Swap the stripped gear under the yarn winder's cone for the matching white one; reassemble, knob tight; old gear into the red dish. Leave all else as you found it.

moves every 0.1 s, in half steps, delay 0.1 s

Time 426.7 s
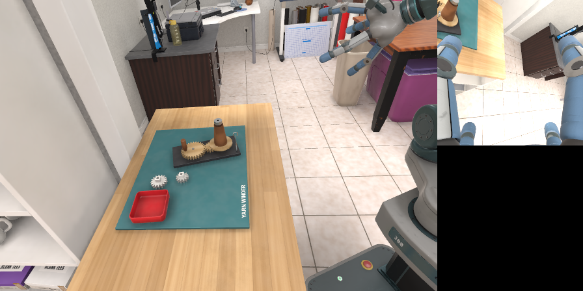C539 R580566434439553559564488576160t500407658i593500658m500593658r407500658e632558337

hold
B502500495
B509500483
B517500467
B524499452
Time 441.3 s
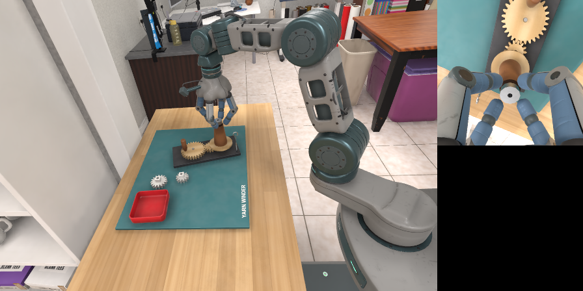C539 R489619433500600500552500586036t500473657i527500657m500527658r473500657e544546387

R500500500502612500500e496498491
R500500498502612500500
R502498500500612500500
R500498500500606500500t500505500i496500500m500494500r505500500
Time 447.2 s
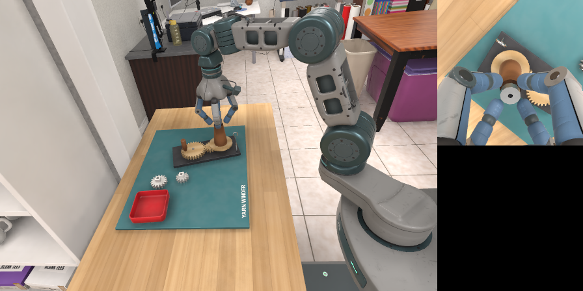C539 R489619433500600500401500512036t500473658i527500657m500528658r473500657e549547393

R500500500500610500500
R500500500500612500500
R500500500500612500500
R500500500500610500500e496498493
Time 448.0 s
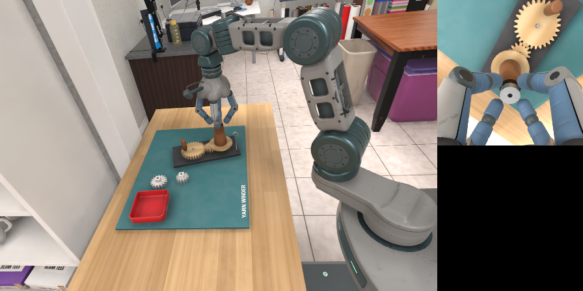C539 R489619433500600500519500598036t500473658i527500657m500528658r473500657e546546389

R500498500500612500500
R500498500502610500500
R498500500502610500500
R500500500500612500500e494502492
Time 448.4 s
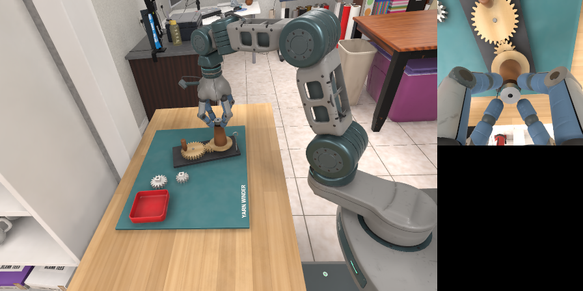C539 R489619433500600500585500553036t500473658i527500657m500528658r473500657e543545385

R500500500500608500500t500506500i496500500m500495500r505500500
R500498502500582500500
R498498500500552500500t500506500i496500500m500495500r505500500
R500500500500526500500t500504500i496500500m500495500r505500500
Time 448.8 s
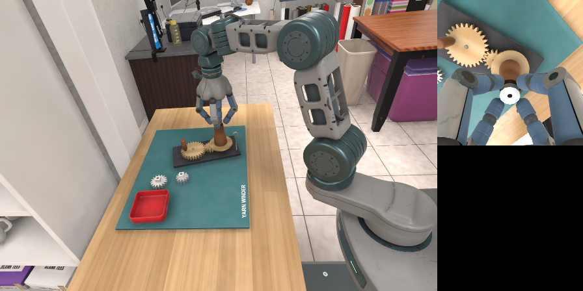C539 R489619433500600500597500478027t500478658i524500657m500524658r476500658e541546383

Rt500501500i498500500m500498500r502500500
Rt500505497i494500497m500493497r506500497
Rt500510495i487500494m500486493r513500493
R500500500500492500500t500515492i480500489m500479489r520500489
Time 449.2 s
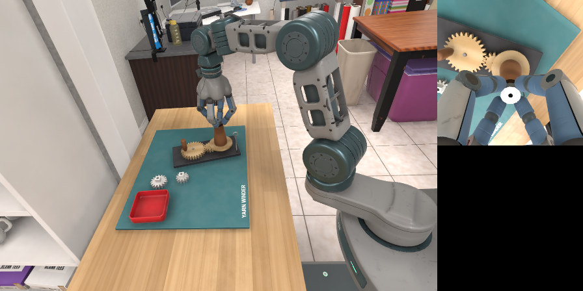C539 R489619433500600500596500471022t500480657i521500657m500521657r480500657e541546383

R500498500500454500500i481500490
R500498500500412500500
R502498500500390500500t500513494
R502498500500386500500
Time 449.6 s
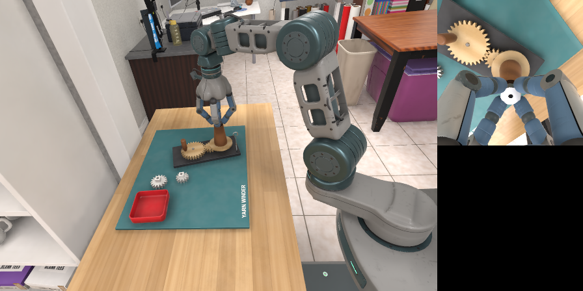C539 R489619433500600500599500513020t500481657i520500656m500520657r481500656e542546385

R500498500500386500500
R500498500500386500500e515500516
R500498500500386500500
R500498500500386500500
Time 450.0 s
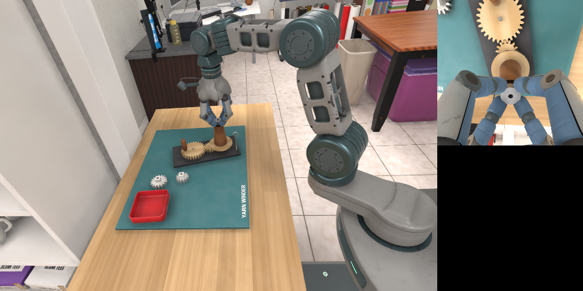C539 R489619432500600500556500583020t500481657i520500656m500520657r481500656e545546387

R500498500500388500500
R500498500500386500500
R500498500498386500500
R500498500498386500500
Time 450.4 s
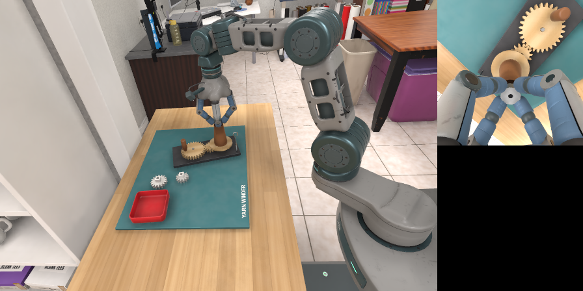C539 R489619432500600501486500599020t500481657i520500656m500520657r481500656e547546389

R500498500500386500500
R498498500500386500500
R498498500500388500500e510504517
R498498500500388500500
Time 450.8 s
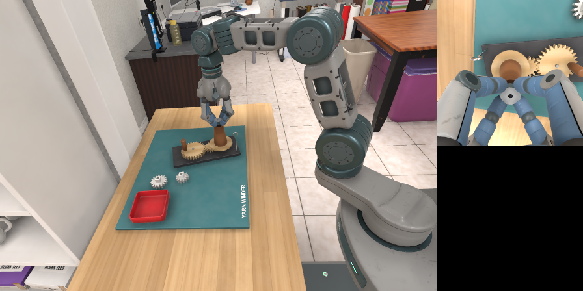C539 R489619433500600500412500547020t500481657i520500656m500520657r481500656e549547392

R498498500500386500500
R498498500500386500500
R499498498500386500500
R500498498500386500500
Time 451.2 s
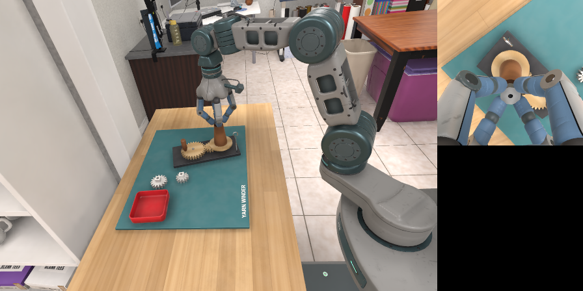C539 R489619433500600500406500466020t500481657i520500656m500520657r481500656e550547394

R500498498500386500500
R500498498500386500500
R500498498500386500500
R500498498500386500500
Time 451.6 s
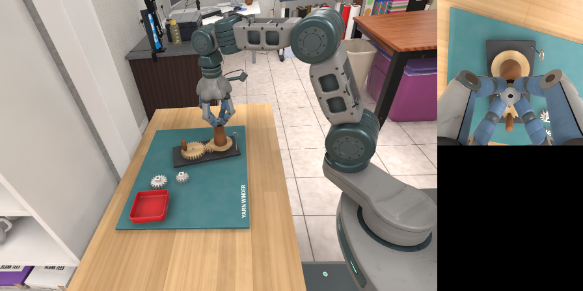C539 R489619433500600500462500407020t500481657i520500656m500520657r481500656e551548396

R500498498500388500500
R500498498500394500500t500510495i487500493m500485492r513500493
R500498498500432500500t500503499i495500498m500495498r505500498
R500500498500474500500t500499500i501500500m500501500r499500500
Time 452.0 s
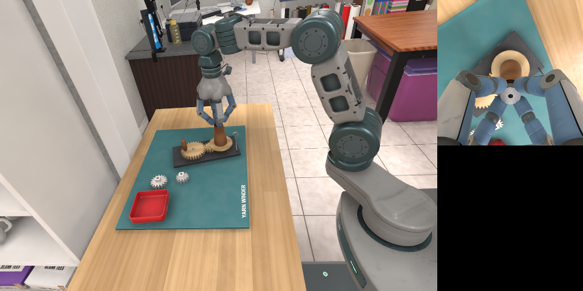C539 R489619433500600500538500407020t500481657i520500656m500520657r481500656e552549397

Rt500497500i503500500m500503500r497500500
R500500498500508500500t500495500i505500500m500505500r495500500e503504505
R500500500500548500500t500493500i506500500m500506500r493500500
R502500500500588500500t500494500i506500500r495500500
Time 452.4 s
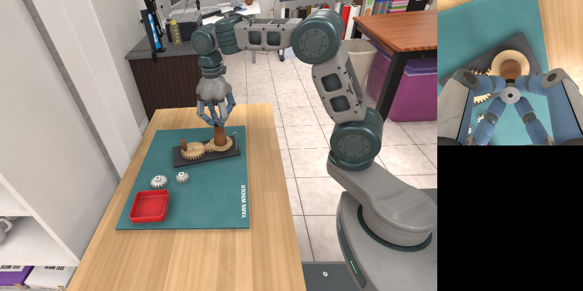C539 R489619432500600500537500407028t500476657i524500657m500524657r477500657e552549397

R500500500500608500500t500497500i502500501r497500501
R500500500500612500500m500501500
R500500500500612500500
R500498500500612500500
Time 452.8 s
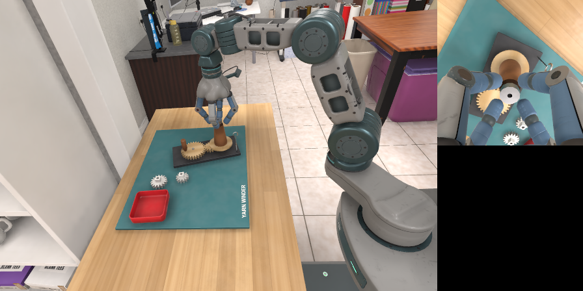C539 R489619432500600500470500404036t500472657i528500657m500528657r473500657e551548396

R500500500500612500500
R500500500500612500500
R500500500500610500500
R500500500498610500500e497500497
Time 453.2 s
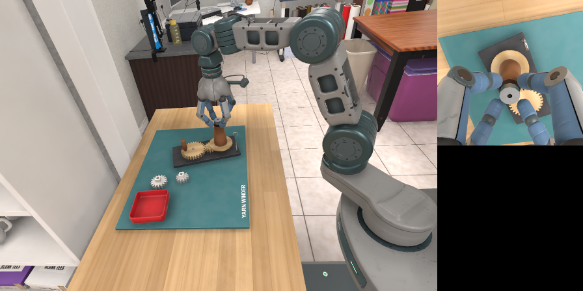C539 R489619433500600500410500457036t500472657i527500658m500528657r473500658e550547394

R500500500500612500500
R501500502500612500500
R499500498500610500500
R500500500500610500500
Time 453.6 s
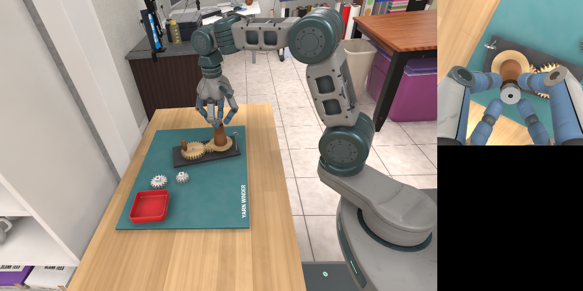C539 R489619433500600500411500546036t500472657i527500658m500528657r473500658e548546392

R500498500500612500500
R500498500500612500500
R500500500500612500500e495498495
R500500500500612500500
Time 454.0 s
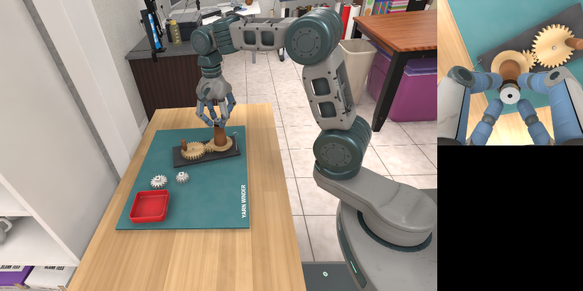C539 R489619433500600500464500593036t500472657i527500658m500528657r473500658e547546390

R502500500500610500500
R499500498500610500500
R499500498500612500500
R500500500500612500500
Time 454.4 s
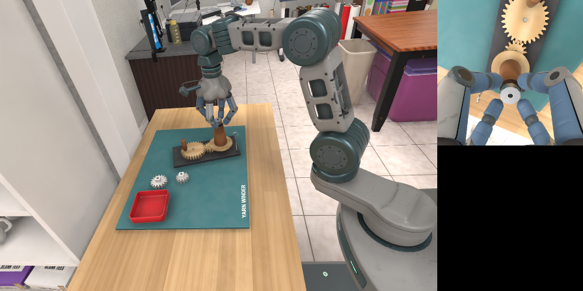C539 R489619432500600500543500590036t500472657i527500658m500528657r473500658e545546388

R502500500502612500500
R500500500502610500500
R500498500500610500500
R500500500500606500500t500504500i495500500m500496500r505500500e493500494
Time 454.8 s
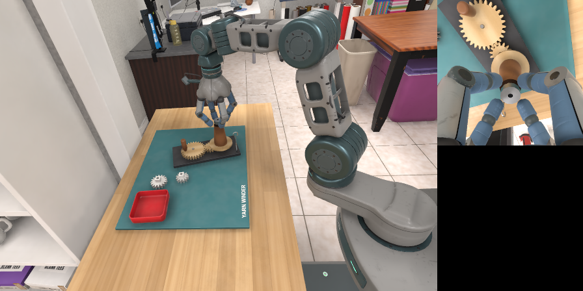C539 R489619432500600500598500519036t500472657i527500658m500528657r473500658e542546384

R500500500500582500500
R500498500500554500500t500504500i495500500m500496500r505500500
R500498500500526500500t500504500i495500500m500496500r505500500
R500500500500508500500t500504500m500496500r504500500
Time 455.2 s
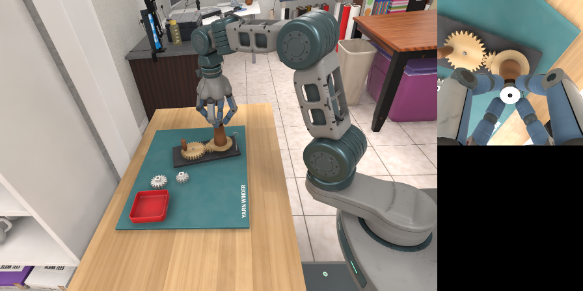C539 R489619433500600500594500467029t500476657i523500658m500524657r477500658e542546383

R500500500t500504500i499500500m500496500
Rt500502499i494500497m500496498r506500497
R500500500500492500500t500506496i487500493m500490494r513500493
R500500500500454500500t500510494i481500490m500484491r518500490
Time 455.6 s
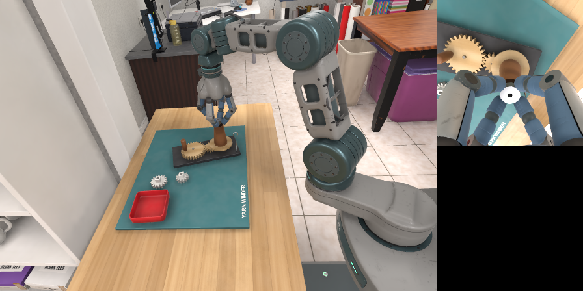C539 R489619433500600500594500466023t500479657i521500658m500521657r480500658e542546383

R500498500500412500500
R500498500500390500500r518500491
R500498500500386500500t500510495i480500489m500483491r520500489
R500498500500386500500
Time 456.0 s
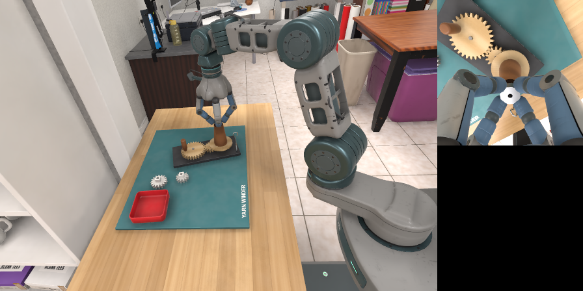C539 R489619433500600500596500528021t500480656i520500657m500520656r481500657e543546385

R500498500500386500500
R500498500500386500500
R500498500500386502500e517502516
R500498500500386502500
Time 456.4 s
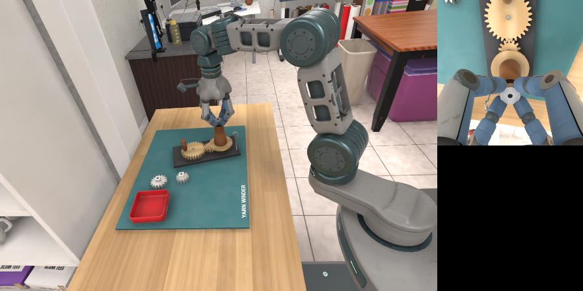C539 R489619433500600500543500590021t500480656i520500657m500520656r481500657e545546388

R500498500500386500500
R500498500500388500500
R500498500500388500500
R500498500500386500500
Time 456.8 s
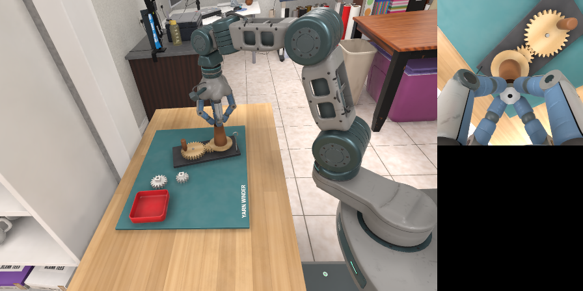C539 R489619433500600500462500592021t500480656i520500657m500520656r481500657e548546390

R500498498500386500500
R500498498500386500500
R500498498500386498500e508504516
R500498500500388498500
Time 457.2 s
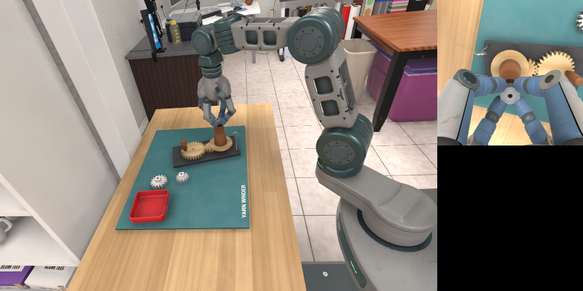C539 R489619433499600500410499543021t500480656i520500657m500520656r481500657e549546392

R500498500500388500500
R500498498500386500500
R500498498500386500500
R500498500500386500500
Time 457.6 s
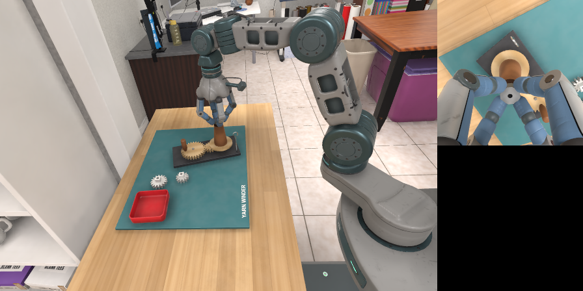C539 R489619433500600500408500462021t500480656i520500657m500520656r481500657e550547394

R500498500500386500500
R500498500500386500500
R500498498500388500500
R500498500500388500500
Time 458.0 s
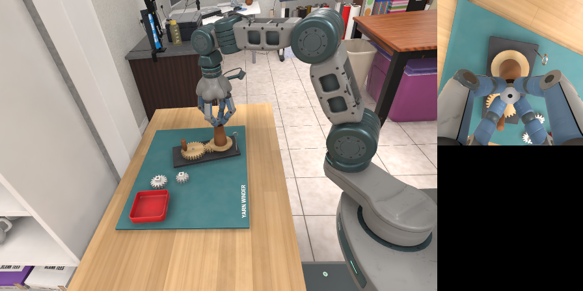C539 R489619433500600500477500403021t500480656i520500657m500520656r481500657e551548396

R500498500500394500500t500508497i485500493m500487494r515500493
R500498500500432500500t500503499i495500498m500496498r505500498
R500500500500474500500t500499500i501500500m500501500r499500500
Rt500497500i503500500m500503500r497500500
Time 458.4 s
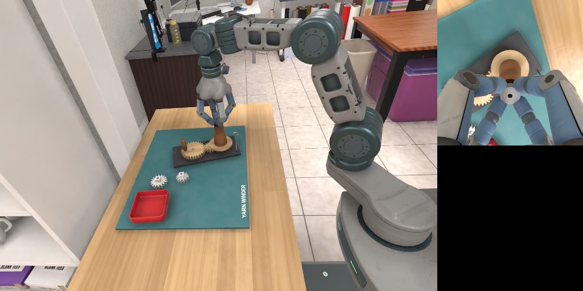C539 R489618433500600500537500407022t500480656i520500657m500520656r480500657e552549397

R500500500500508500500t500496500i504500500m500504500r496500500
R500500500500544500500
R500500498500580500500t500499500i503500500m500502500r496500500e502500499
R500500498500598500500t500498501i503500500m500502501
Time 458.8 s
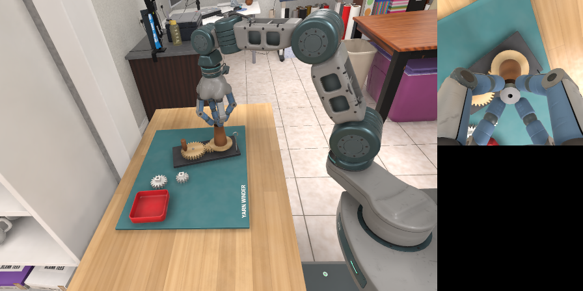C539 R489619433500600500517500401029t500476656i524500657m500524656r476500657e552549397

R500500500500602500500t500498501m500502501r497500500
R500500500500602500500i502500500m500502501
R500500500500602500500t500498500m500502500
R500498500500602500500m500502500
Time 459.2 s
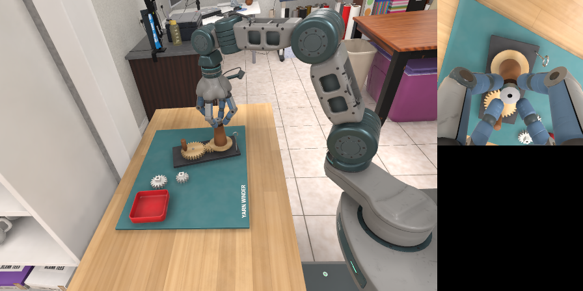C539 R489619432500600500453500412033t500474657i527500657m500526657r473500657e551548396

R500500500500602500500t500499500
R500500500500602500500
R500500500500602500500
R500500500500602500500e495500497
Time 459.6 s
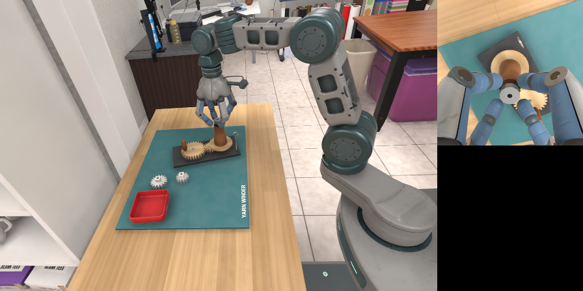C539 R489618433500600500405500468036t500473657i527500657m500527657r473500657e550547394

R500500500500602500500
R502500500498602500500
R500500500498602500500
R498500500500602500500
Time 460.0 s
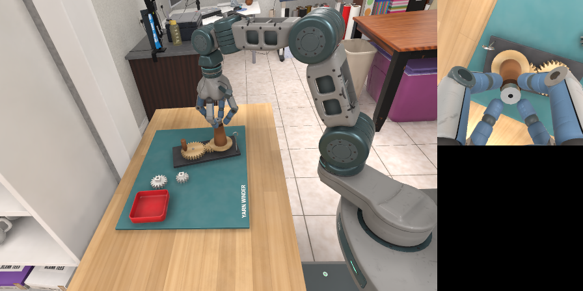C539 R489619433500600500413500550036t500473657i527500657m500527657r473500657e548547392

R500498500500602500500
R500498498500602500500
R500500500500602500500
R500500500500602500500e496498493
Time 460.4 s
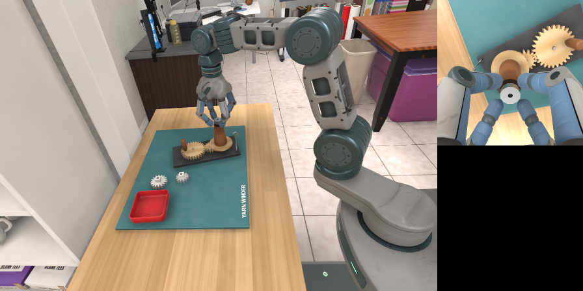C539 R489618433500600500471500596036t500473657i527500657m500527657r473500657e547546389

R500500500500598500500t500504500i496500500m500496500r505500500
R500500500500578500500
R500498500500552500500t500504500i496500500m500496500
R500498500500526500500t500505500i495500500m500496500r505500500
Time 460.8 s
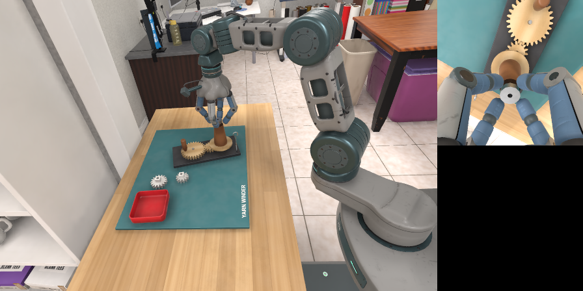C539 R489618433500600500533500594030t500476657i524500657m500525657r477500657e546546388

Rm500496500
Rt500504500i496500500m500496500
Rt500503498i495500497m500495498r506500497
R500500500500492500500t500507496i488500494m500489494r513500493
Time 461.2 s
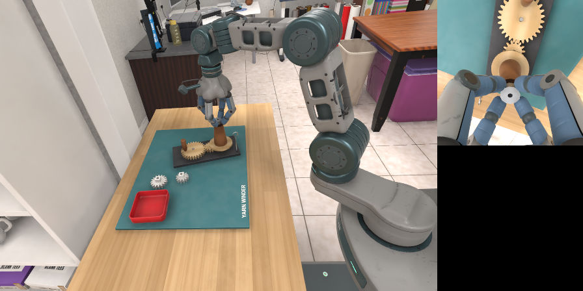C539 R489618433500600500540500592023t500479658i521500658m500522658r479500658e545546388

R500500500500456500500t500509495i486500492m500486493r516500492
R500500500500416500500t500508496i487500494m500488494r514500493
R500498500500396500500t500508496i487500493m500487494r514500493
R500498500500392500500t500509495i485500492m500485492r516500491
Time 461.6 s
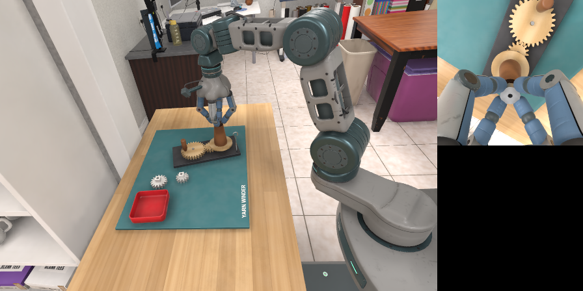C539 R489618433500600500500500600021t500480656i520500656m500520656r480500657e546546389

R500498500500392500500t500511495i483500491m500483491r519500490
R500498500500392500500i482500490
R500498500500392500500t500511495m500483491r519500490e511502515
R500498500500392500500
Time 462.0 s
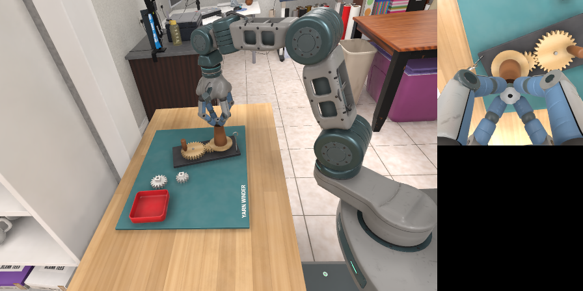C539 R489618433500600500429500570021t500480656i520500656m500520656r480500657e548546392

R500498500500392500500
R500498500500394500500
R500498500500394500500
R500498500500392500500
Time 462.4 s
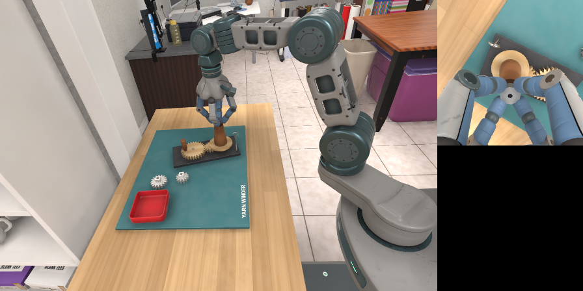C539 R489618433500600500400500499020t500480656i520500656m500520656r480500657e550547394

R500498498500392500500
R500498498500392500500
R500498500500392500500
R500498500500392500500
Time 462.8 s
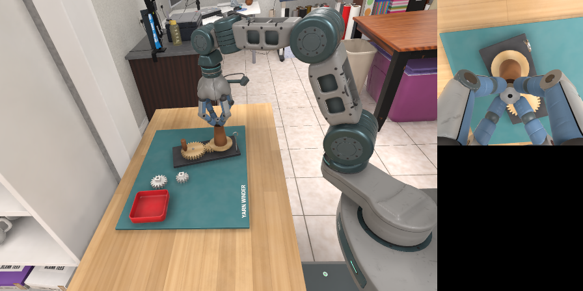C539 R489618433500600500431500427020t500480656i520500656m500520656r480500657e551548395

R500498498500392500500e507508512
R500498498500400500500
R500496500500438500500
R500494500500476500500
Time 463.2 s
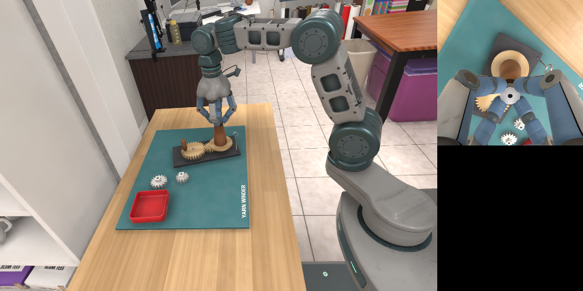C539 R489618433500600500492500400020t500480656i520500656m500520656r480500657e552549397

R500496500
Rt500507497i488500495m500489495r513500494
hold
hold
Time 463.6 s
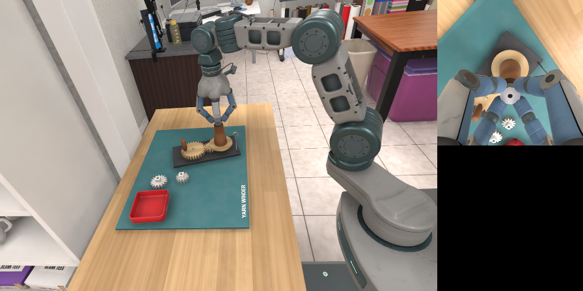C539 R489617433500600500503500400021t500480656i520500656m500520656r480500657e552549397

R500496500
R499490496
R493484480500502500500
R485482459
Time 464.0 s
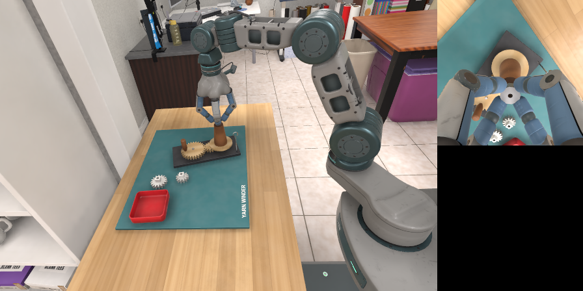C539 R489616432500600500502500400021t500480656i520500657m500520656r480500657e552548396

R475492432
R466510412
R462524400500502500500
R463532398
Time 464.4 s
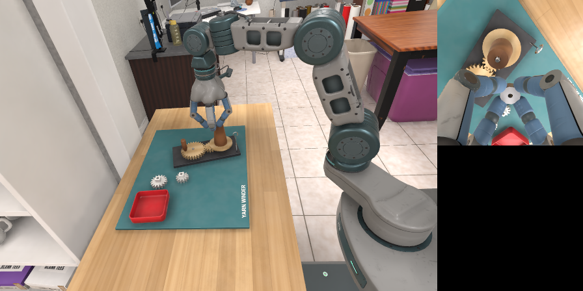C539 R484616419500600500501500400021t500480656i520500657m500520656r480500657e551547391

R464540403t500508496i485499492m500486493r516499492
R463544405t500510495i483499491m500484491r518499490
R465550407t500511495i481499490m500482491r520499490
R466556410500502500500i482499490r520499489
